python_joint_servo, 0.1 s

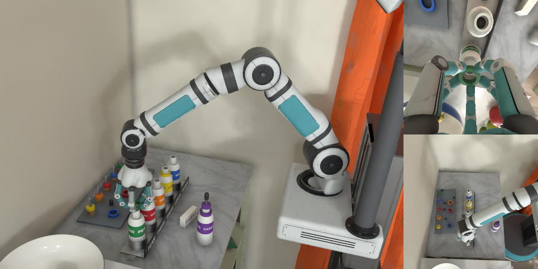R joints -19 34 92 -1 53 -119, 614 189 176, 2 0 -100, -74 67 -1, 34, tips 0 -26 146, 22 -7 145, 14 19 145, -15 20 146, -26 -8 146. Torso joints 757. Base. Camera 139 1166 995, 23 -85 -46, -96 -28 4
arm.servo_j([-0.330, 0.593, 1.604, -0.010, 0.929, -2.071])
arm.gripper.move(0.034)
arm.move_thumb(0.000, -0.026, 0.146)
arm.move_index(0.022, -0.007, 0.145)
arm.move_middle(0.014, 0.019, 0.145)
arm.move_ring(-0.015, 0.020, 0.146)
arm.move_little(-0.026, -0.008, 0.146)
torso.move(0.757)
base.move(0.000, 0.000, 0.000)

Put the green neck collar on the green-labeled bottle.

arm.servo_j([-0.330, 0.594, 1.612, -0.014, 0.918, -2.069])
arm.gripper.move(0.019)
arm.move_thumb(0.000, -0.017, 0.142)
arm.move_index(0.010, -0.003, 0.139)
arm.move_middle(0.005, 0.008, 0.139)
arm.move_ring(-0.007, 0.009, 0.139)
arm.move_little(-0.011, -0.004, 0.139)
